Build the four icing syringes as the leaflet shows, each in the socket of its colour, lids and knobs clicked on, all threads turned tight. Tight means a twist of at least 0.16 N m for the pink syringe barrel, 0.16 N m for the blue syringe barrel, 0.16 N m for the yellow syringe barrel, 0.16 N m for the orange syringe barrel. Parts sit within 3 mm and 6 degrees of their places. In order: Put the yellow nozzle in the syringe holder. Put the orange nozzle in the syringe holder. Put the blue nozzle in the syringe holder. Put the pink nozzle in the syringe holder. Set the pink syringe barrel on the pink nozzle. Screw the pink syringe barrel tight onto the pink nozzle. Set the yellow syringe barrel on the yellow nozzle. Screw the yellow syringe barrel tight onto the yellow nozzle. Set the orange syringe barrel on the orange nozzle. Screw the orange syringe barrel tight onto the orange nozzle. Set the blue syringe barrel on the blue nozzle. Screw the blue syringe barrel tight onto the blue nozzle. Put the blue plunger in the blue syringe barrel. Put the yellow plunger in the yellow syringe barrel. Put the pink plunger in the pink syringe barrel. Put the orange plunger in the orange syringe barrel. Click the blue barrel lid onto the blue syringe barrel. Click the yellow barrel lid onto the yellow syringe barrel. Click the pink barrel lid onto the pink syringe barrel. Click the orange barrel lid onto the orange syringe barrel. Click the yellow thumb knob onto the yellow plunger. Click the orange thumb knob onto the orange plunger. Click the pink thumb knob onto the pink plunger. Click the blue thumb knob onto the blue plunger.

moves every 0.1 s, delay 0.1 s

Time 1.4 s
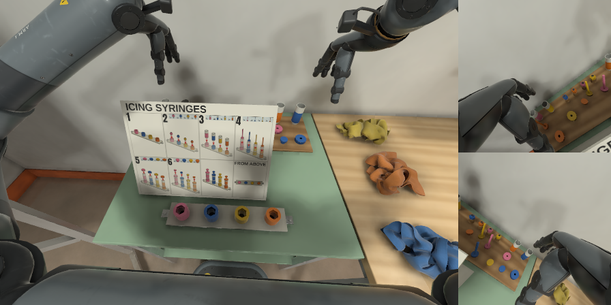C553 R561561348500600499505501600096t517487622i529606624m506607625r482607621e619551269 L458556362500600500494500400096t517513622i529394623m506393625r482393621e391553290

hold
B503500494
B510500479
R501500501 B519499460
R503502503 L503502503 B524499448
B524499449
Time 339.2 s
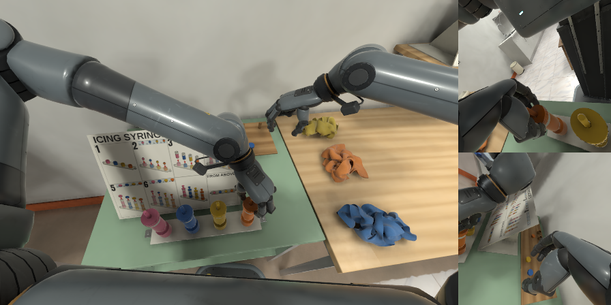C553 R541592339501600498408501539049t517514624i526579625m506579624r487540566e620540265 L514615291500600501426499568036t518481624i526428625m506429624r486457557e419528307

hold
hold
R497501503500498500500t500503500i500496500m500497500 L499502500t500484497i499507499m500506499
R494503507500495500500i500498500m500499500 L500498501t500494500i500502500m500502500
R488506512500491500500t500509499i500495499m500496499r500500499 L500498501t500501500i500499500m500500499
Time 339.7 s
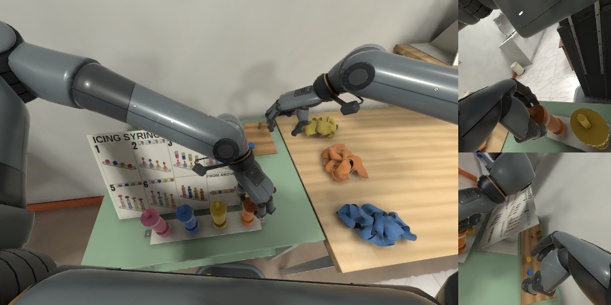C553 R540592339501600498407501537046t517515624i526577625m506577624r487540566e620541267 L514615291500600500426500568036t517481624i526428625m506429624r486457557e419529307

R482509517500486500500t500501500i500498500m500499500r500500501 L499498501i500499500m500499500
R476511521500482500500t500507499i500495499m500496499r500500499 L499493500t501501500i500498500m500498500
R472513524500479500500t500499500i500499500m500499501r500500501 L499487500t501502500i500498500m500498500e498491496
R469515526501476500500i500501500 L499477501t500504500i500495500m500495500r500501502
R468518527501475500500 L496468503t499502500r500501505
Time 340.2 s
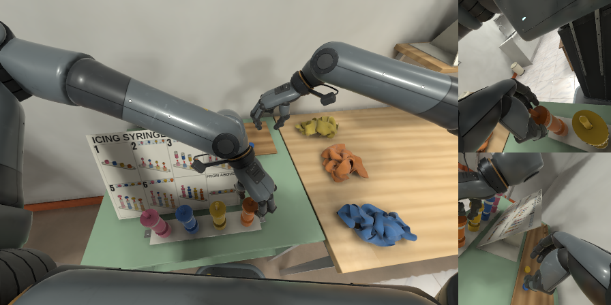C553 R526599351501600498400501500038t517520623i526573624m506574625r487540567e606551287 L513608291500600500427500568044t518485624i526424625m506425624r486458557e417525304

R469523527500476500500 L489460509500498500500m500496501r500502506
R471530525500478500500 L480455516500497500500r500501506e475487480
R475539521501482500500 L471458524499497500500r500501505e471489477
R480545518502485500500 L464464530499496500500
R486549513501489500500 L460472534500495501500
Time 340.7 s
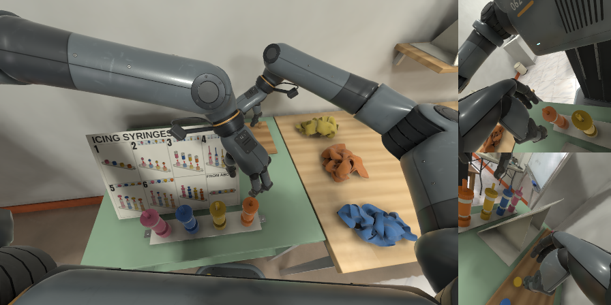C553 R513615363501600498407500464039t517519623i526575625m506574625r487540567e579561303 L504589299501600500424500565048t517486624i526422625m506421625r487460565e403521293

R491550509501492499500 L458479536500495501500r500500501
R495544505501496499500e475515503 L456485537499494501500e480502480
R498535503501499500500e484511501 L454488539499494501500e484502482
R500524501 L454489539500495501500e487503486
R500515500501500500500 L455491538500495501500e490504490
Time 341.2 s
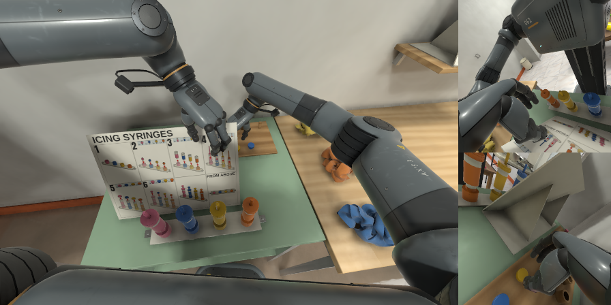C553 R509637366501600498411500455039t517519623i526575625m506574625r487540567e566569305 L480578319501600500418501557048t517486624i526422625m506421625r487460567e392522283

R501508500 L455492538500494501500e493504493
R500505500 L456493537500494501500e496503496
L462495532500495501500
R500500500 L470497526500496501500
L479500519
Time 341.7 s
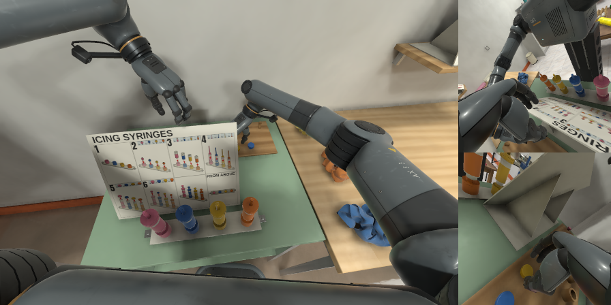C553 R509641366501600499411500455039t517519623i526575625m506574625r487540567e565570305 L458574338501600500412501548048t517486624i526422625m506421625r487460567e390524281

L486501512500499501500
R500500500 L493501505
hold
L500500500
hold
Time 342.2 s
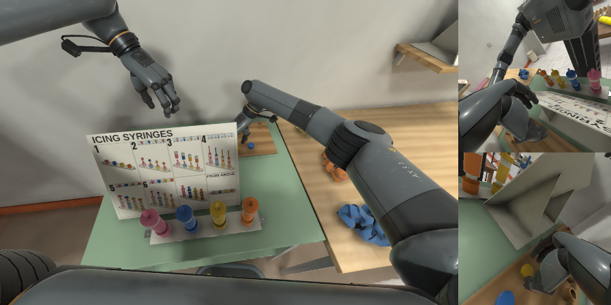C553 R509641366501600499411500455039t517519623i526575625m506574625r487540567e565570305 L453574342500600500412500547048t517486624i526422625m506421625r487460567e390525282

L501500501500499500500t500497500i500503500m500503500
R500503500 L501499503500498500500i500501500m500501500
R500506500 L502499507500496500500t500490499i500504500m500504499r500500498
R501509499 L504510514500493500500t500499500i500501500m500501500r500500501
R501510500 L505524520500490500500t500493499i500505499m500505499r500500499
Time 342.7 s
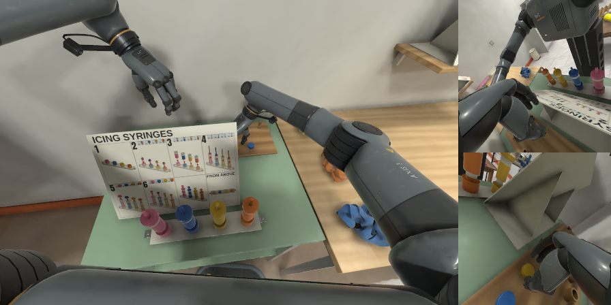C553 R509644366501600499411500455039t517519623i526575625m506574625r487540567e564572305 L454577347500600500408500539039t517480624i526425625m506425624r487460566e391525284

R501509501 L507537526500487500500t500502500i500501500m500501500r500500501e507508513
R500506500500499500500t500502500i500497500m500496500 L507545529500484500500e508511515
R500504500t500505500i500495500m500494500 L507550530501484499500e509515516
R500503500m500494500 L508553529501484500500e511517517
Rt500504500i500495500m500494499 L508554528501485500500e512520518
